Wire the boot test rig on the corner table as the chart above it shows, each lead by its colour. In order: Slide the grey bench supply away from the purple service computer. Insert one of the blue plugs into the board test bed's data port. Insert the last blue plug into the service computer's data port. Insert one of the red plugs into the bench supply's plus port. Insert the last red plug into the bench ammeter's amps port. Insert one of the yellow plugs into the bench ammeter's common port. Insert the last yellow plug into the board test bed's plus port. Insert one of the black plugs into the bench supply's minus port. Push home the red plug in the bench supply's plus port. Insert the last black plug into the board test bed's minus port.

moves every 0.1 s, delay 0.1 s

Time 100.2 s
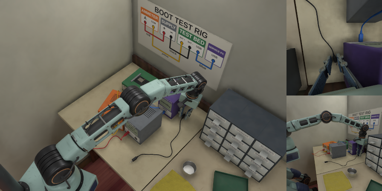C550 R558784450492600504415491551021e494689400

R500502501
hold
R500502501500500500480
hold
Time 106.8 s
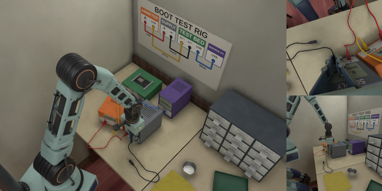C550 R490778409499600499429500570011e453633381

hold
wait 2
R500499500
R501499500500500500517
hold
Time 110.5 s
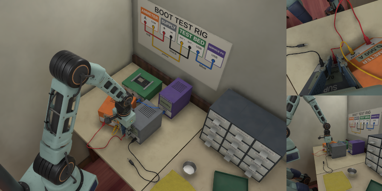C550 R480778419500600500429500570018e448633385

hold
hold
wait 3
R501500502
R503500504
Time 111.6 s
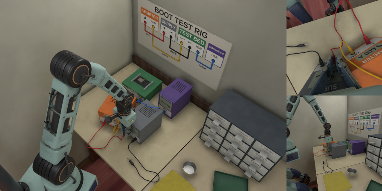C550 R481778419498600498429500571011e449634386

R512501513
R513500513
R513500513
R512500513
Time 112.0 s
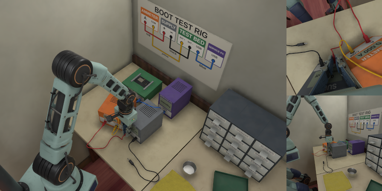C550 R482778420497600497429500571011e450635387

R511500511
hold
hold
hold
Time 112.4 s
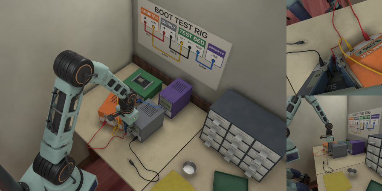C550 R483778422498600498429500571011e450636388

hold
hold
R504500504
R502500501
R501500500
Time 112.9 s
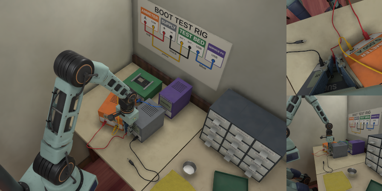C550 R483778422498600498429500571011e450635387

R500499499
hold
hold
R500499499
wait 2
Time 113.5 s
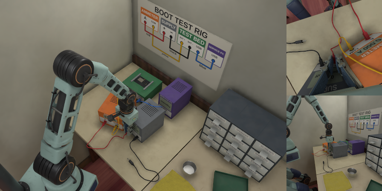C550 R483778422499600499429500571011e450635387

hold
R501499500500500499510
hold
hold
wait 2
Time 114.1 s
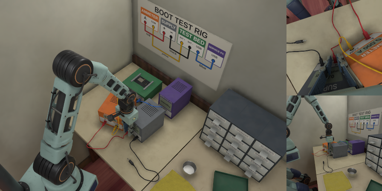C550 R483778422500600499429500571021e449635387

hold
R498493497
R496485493500499500500
R499481488500494500500
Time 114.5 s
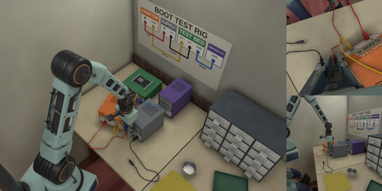C550 R483774420500600499429500570021e447633384

R503483485500489500500
R505489484500485500500
R504494483500482500500
R504497483500481500500
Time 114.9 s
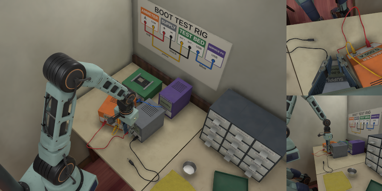C550 R484769413500600500415500553021e446629376

R503499483499481500500
R503500484499482500500
R503500485500482500500
R503501484500481500500
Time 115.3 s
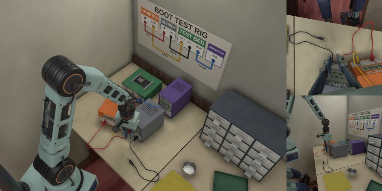C550 R485769406500600500404500527021e447628371

R503501484500481500500
R502502485499482500500
R502502485499482500500
R502502485500481500500
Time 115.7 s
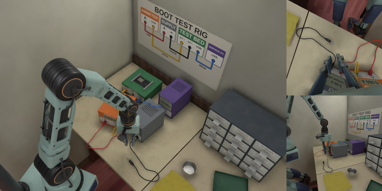C550 R486769399500600499400500499021e448627368

R503502484500481500500
R503502485500482500500
R502502485500482500500
R502503484500481500500
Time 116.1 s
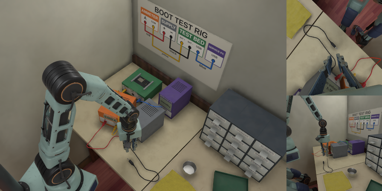C550 R487770393499600500404499471021e449627364

R503503485500481500500
R502503485499481500500
R502503485499482500500
R502503487500485500500
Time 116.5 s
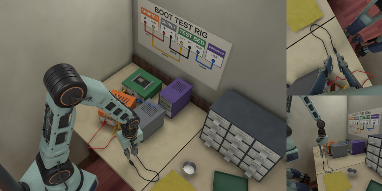C550 R488772386499600499417499445021e450627361

R502503489500488500500
R501502494500493500500
hold
hold
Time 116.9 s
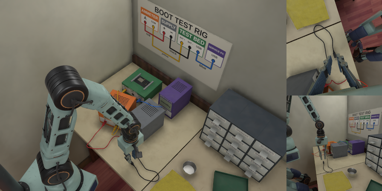C550 R489773383499600500424499435021e451627360

hold
hold
R500510500500500500507
R500520499
R501523499
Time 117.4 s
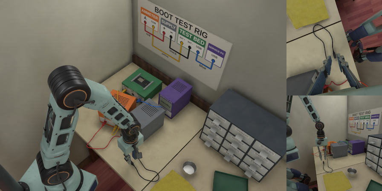C550 R488777383499600500424499435028e456628362

R501519499
R500513500
R500509500
R500506500
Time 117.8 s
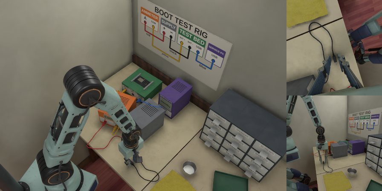C550 R489783383499600500424499435028e461631365

R500503500
R500502500
hold
R500502500500500500490
R500502500500500500490
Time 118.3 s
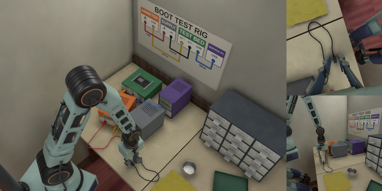C550 R489784383499600500424499435028e462632366

R500502500500500500490
R500502500500500500480
hold
hold
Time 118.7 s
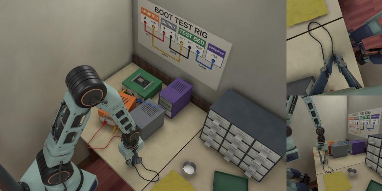C550 R489784383499600500424499435011e462632366

hold
hold
R499491502500501500500
R497480505500502500500
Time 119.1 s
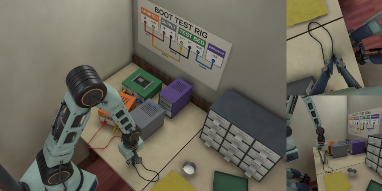C550 R489784383499600499424499436011e461631366

R493471513500507500500
R489469522500512500500
R485468530500515500500
R484470534500516501500
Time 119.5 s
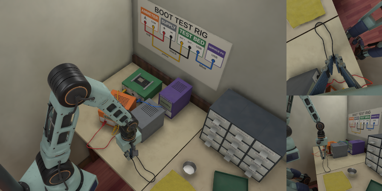C550 R485771390500600499416500446011e447626363

R484471536500517501500
R486473536500518501500
R488475536501518501500
R492476536501518500500
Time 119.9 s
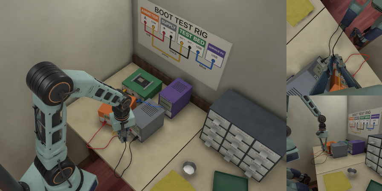C550 R479759405500600499405500470011e439624362

R495478537500518500500
R498480539500518501500
R501485540501518501500
R503490542501518500500
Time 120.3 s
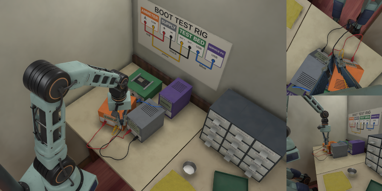C550 R477749422500600499400499497011e440625367

R505496543501517500500
R507502544500517500500
R507505545501518500500
R506507546501518499500
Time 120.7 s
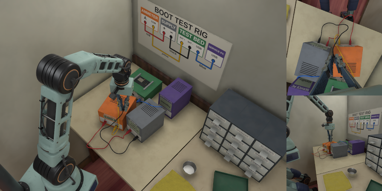C550 R480748441499600498403500524010e445631380

R505508545501518499500
R504510546501517499500
R501509544501516500500
R499508540501515500500
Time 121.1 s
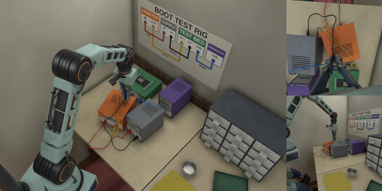C550 R482752461500600498413501548010e449640395

R499507533501513500500
R499506527501510499500
R499504519501507499500
R499502513501504500500
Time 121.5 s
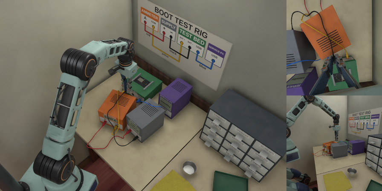C550 R482755475500600499423501563010e449647404

R500501506500502500500
hold
hold
hold
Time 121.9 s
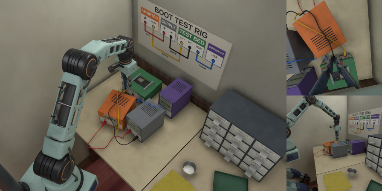C550 R481755477500600498425501566010e449648406

hold
R506492498
R512483496
R519474494
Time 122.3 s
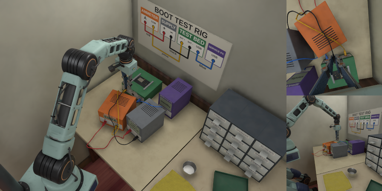C550 R484752477500600499425501566010e450647404

R524469493
R528465493
R530465494
R531470497500500500500
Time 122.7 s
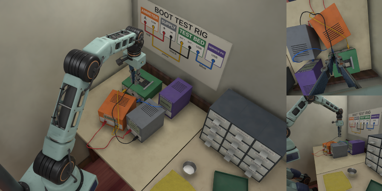C550 R496737474500600499425501566010e453645400

R530476500
R526482502
R520487502
R514491502
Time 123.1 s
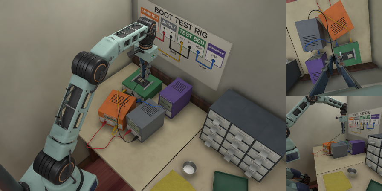C550 R507728474500600499425501566010e459649402

R509494501
R505497501
hold
hold
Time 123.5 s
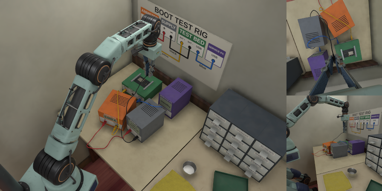C550 R510726474500600499425501566010e460651402

R493507503
R486515506
R479523510
R475529512
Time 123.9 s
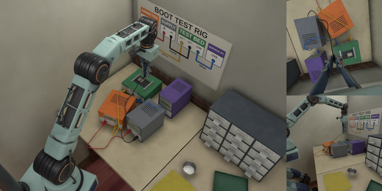C550 R504733477500600499425501566010e458651404

R471533512
R469533510
R470530504
R472527498
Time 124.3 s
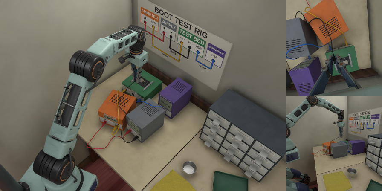C550 R491747481500600499425501566010e453651407

R477521494
R481515492
R486510493
R491507495
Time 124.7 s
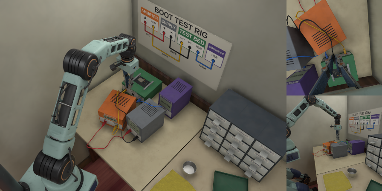C550 R483754478500600499425501566010e450649406

R496503497
hold
hold
hold
R502506502
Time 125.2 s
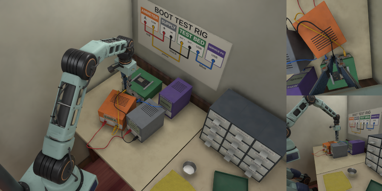C550 R481755477500600499425501566010e449648405

R503511503
R502512503
R501510501
R501508501
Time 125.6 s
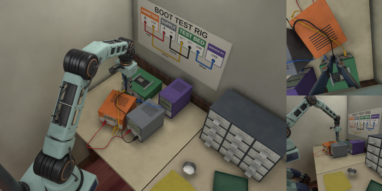C550 R482759478500600499425501566010e450650407

R501508500
R500509500
R500510500
R500510500
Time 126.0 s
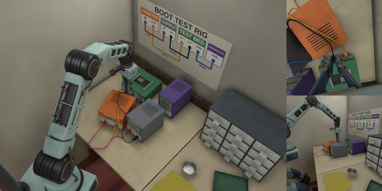C550 R482763478500600499425501566010e450652409

R500511500
R500514500
R500518500
R499522499
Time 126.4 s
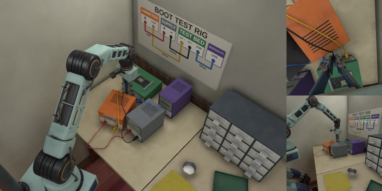C550 R482768478500600499425501566010e451654411

R499523498
R498519498
R498514498
R499507499
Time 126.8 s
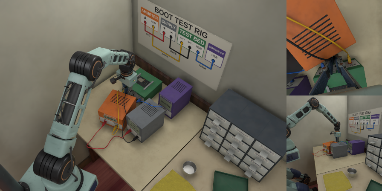C550 R482777478500600499425501566010e452657413

hold
hold
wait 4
R501501501
R502501502501500500500
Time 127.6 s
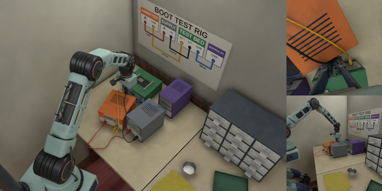C550 R482778477500600499425501566010e452657413

R503501503
R503500504
R504500505
R505501506
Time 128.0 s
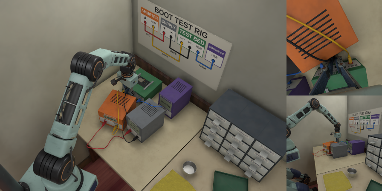C550 R483778479500600499425500566010e453659414

R506501507
R507500509
R507500509
R508501510
